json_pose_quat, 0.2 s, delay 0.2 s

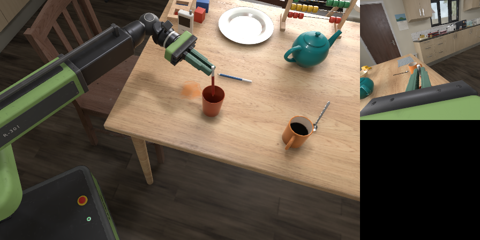R 813 -18 212, 41 -89 -19, -91 -41 0, 8. Camera 445 -533 924, 24 47 -85, 89 -46 -1
{"arm": {"position": [0.813, -0.018, 0.212], "rotation": [0.345, 0.649, -0.417, 0.534], "gripper": 0.008}}

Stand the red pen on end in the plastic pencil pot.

{"arm": {"position": [0.824, -0.043, 0.141], "rotation": [0.280, 0.720, -0.463, 0.435], "gripper": 0.000}}
